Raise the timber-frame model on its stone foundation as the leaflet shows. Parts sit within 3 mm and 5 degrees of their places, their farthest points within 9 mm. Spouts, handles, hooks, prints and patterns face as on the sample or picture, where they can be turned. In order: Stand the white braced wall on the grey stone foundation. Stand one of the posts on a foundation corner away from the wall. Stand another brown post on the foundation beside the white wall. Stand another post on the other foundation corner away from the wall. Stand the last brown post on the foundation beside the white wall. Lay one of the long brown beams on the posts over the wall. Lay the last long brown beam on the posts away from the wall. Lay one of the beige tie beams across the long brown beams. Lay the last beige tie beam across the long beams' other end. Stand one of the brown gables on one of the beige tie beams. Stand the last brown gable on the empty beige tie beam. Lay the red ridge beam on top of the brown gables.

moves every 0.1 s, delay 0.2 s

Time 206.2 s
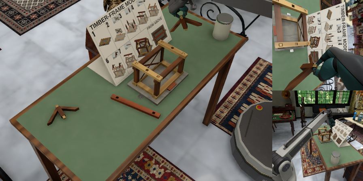C551 R560723544543585532410538520000t516539621i516561622m507533571r492529564l482531557e593675528

R494499481505515512500
R494500480505515512500
R495502480504514513500
R495506481503513513500
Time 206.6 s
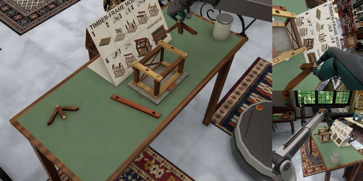C551 R556723534535589529413519545000t516539622i516561622m507533570r492529564l482531557e593677516

R496509483503511512500
R496511487503509509500
R498511490502506506500t501510496i501491498m500500499r500500499l501500500
R499509495501503504500t500506498i500495499m500499500
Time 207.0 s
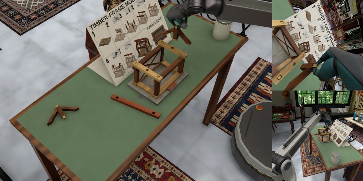C551 R553726527524593528420503560000t516539622i516561622m507533570r492529564l482531557e594682506

R501506498t500505498i500496499m500500502r500501500l501500502
R501503500500501500500m500500504r500501502l501501504
R502501501m500501505r500501503
Rl501500504
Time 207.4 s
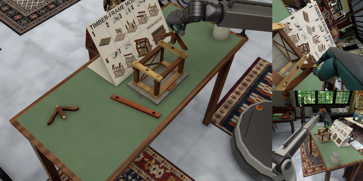C551 R553729525522593528422500562000t516538622i516561622m507533572r492529565l482531558e594685504

hold
hold
R500504500
R500508499500501499500
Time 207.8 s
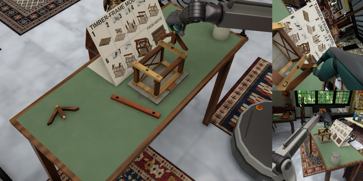C551 R553729525522593528422500563000t516538622i516561622m507533575r492530568l483531561e594685504

R500509499
R500506499501501499500
R501503500
R501501500500501500500
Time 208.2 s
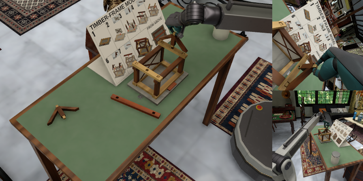C551 R552732525524593528423501563000t516538622i516561622m507533575r492530568l483531561e593688503

hold
hold
hold
hold
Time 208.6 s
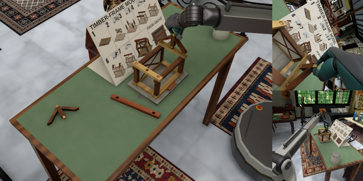C551 R552733524525593528423501564000t516538622i516561622m507533575r492530568l483531561e592688503

R502501501
R502502501
R501503501
R501503501
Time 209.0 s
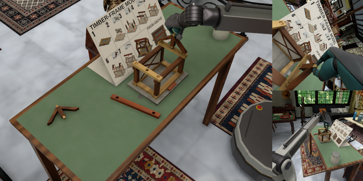C551 R552733525524593528423501564000t516538622i516561622m507533575r492530568l483531561e592689503

R501504501
hold
R502501501500501499500
Rt501507498i501495499
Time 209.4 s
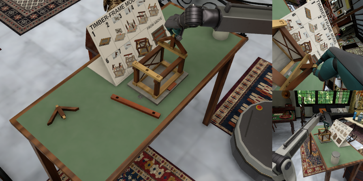C551 R552734525524593528423501564000t515538622i516561622m507533575r492530568l483531561e592690503

R501501501500500500500t501506498i501496499
Rt501507498i501495499
Rt501508497i501493498m500500499r499500498l501500500
Rt502511496i502490498m500499498r499500497l501500499
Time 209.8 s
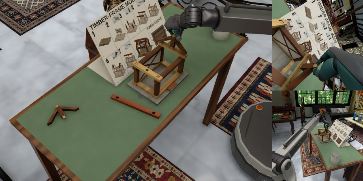C551 R552734525525593528424501565000t515538622i516562622m507533575r492530568l483531561e592690503

R502503501500502500500t502516493i502484495m500499497r500500496l501500498
R502506501500504500500t503518491i503481494m500499497l501501498
R501509501500505499500m500500497r500499497l501501498
R501512501500506499500i503481494
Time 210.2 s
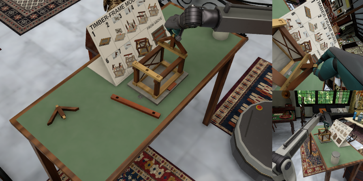C551 R552735525526593528425501567000t515540621i516561622m507532573r492530566l483531559e591690502

R500514500500507499500m500500498r499499498
R501516500499506499500t504516493
R501515500499504499500
R502512500499502499500
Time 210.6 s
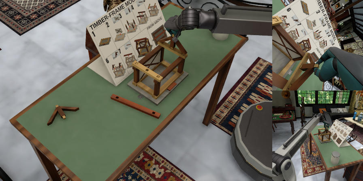C551 R552737525529592526432501573000t512541620i516562622m507533571r492529564l483531557e587692501

R502509500499501499500
R502507500
hold
R503507501
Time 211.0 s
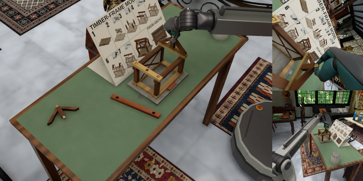C551 R552737525529592525433501574000t512541620i516562622m507533570r492529564l482531557e587692501

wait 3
R503509500
R502511500
R502513500
R502514500
R502514501
